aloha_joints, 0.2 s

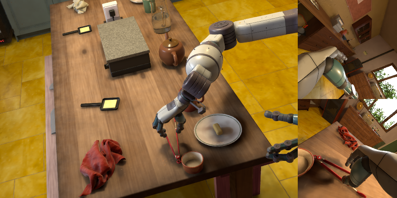R joints 119 23 -79 84 -136 88 -117, 924 -26 63, 0 -15 -99, 99 -12 2, 39, tips 21 28 153, 30 88 155, 6 88 154. L joints 56 26 12 144 8 -80 114, 691 358 313, 92 -39 1, -39 -91 13, 119, tips 21 13 152, 30 -130 154, 6 -130 154. Torso joints 249. Camera 1119 1114 1153, -9 -78 -62, -96 23 -15
[0.985, 0.452, 0.208, 2.505, 0.138, -1.397, 1.996, 1.00, 0.021, 0.013, 0.152, 0.030, -0.130, 0.154, 0.006, -0.130, 0.154, 2.085, 0.394, -1.385, 1.464, -2.378, 1.532, -2.044, 0.33, 0.021, 0.028, 0.153, 0.030, 0.088, 0.155, 0.006, 0.088, 0.154, 0.249]

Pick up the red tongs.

[0.984, 0.452, 0.209, 2.505, 0.139, -1.396, 1.996, 1.00, 0.021, 0.013, 0.152, 0.030, -0.130, 0.154, 0.006, -0.130, 0.154, 2.100, 0.343, -1.404, 1.417, -2.379, 1.551, -2.071, 0.44, 0.021, 0.022, 0.153, 0.030, 0.094, 0.155, 0.006, 0.094, 0.154, 0.249]
